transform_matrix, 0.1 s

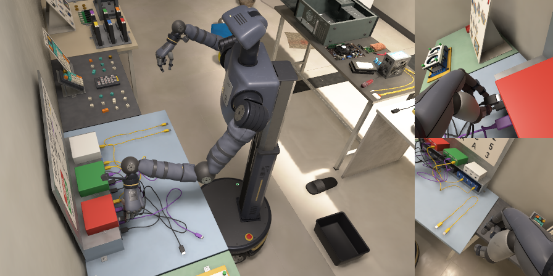R 365 -397 289, -7 18 -98, 90 43 1, 12, tips 15 27 125, 15 66 126, 6 43 74, -10 40 66, -21 39 59. L 566 378 129, 26 10 -96, 31 -95 -1, 6, tips 13 -32 124, 18 -60 127, 7 -45 63, -10 -43 56, -22 -42 51. Base. Camera 391 1131 1423, -12 -66 -74, -99 12 5
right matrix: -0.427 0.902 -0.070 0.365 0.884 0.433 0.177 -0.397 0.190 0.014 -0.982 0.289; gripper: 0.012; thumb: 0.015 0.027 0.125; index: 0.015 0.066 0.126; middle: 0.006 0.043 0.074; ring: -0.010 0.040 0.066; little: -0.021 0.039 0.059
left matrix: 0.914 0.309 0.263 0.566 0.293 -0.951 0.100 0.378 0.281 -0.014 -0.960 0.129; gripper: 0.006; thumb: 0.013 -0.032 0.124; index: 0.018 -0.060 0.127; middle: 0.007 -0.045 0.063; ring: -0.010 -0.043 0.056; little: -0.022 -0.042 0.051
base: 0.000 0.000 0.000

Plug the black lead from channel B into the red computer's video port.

right matrix: -0.427 0.902 -0.072 0.366 0.884 0.433 0.177 -0.397 0.191 0.012 -0.982 0.289; index: 0.014 0.067 0.126; middle: 0.006 0.044 0.074
left matrix: 0.913 0.307 0.267 0.571 0.291 -0.952 0.100 0.379 0.285 -0.014 -0.958 0.129; gripper: 0.000; thumb: 0.018 -0.052 0.118; index: 0.019 -0.040 0.118; middle: 0.007 -0.044 0.063; little: -0.021 -0.042 0.051
